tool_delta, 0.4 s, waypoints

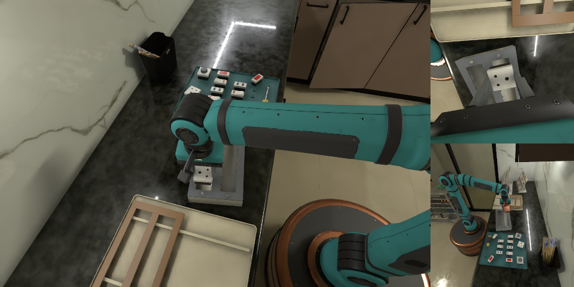R -49 582 308, 0 100 0, -99 0 10, 49. Base. Camera 692, -2 82 57, 100 3 0

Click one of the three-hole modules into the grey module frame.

R503499507500500500490 B500499501
